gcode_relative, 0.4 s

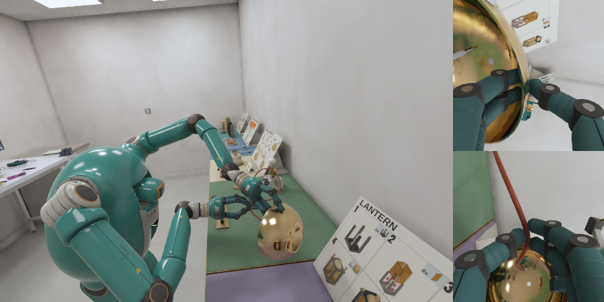R 519 -60 199, 99 9 -9, 9 4 100, 1, tips 0 -11 147, 12 7 148, -12 7 148. L 607 -202 267, 58 -76 -28, 16 -23 96, 0, tips 0 7 143, 12 -10 146, -12 -11 146. Base. Camera 453 -738 643, 1 95 -30, 99 -5 -10

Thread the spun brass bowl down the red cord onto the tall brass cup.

T1 G91 G1 X0.0 Y0.0 Z0.0 A0.0 B0.0 C0.0 S0.0
T2 G91 G1 X4.1 Y4.8 Z1.1 A0.6 B0.1 C-0.5 S0.0
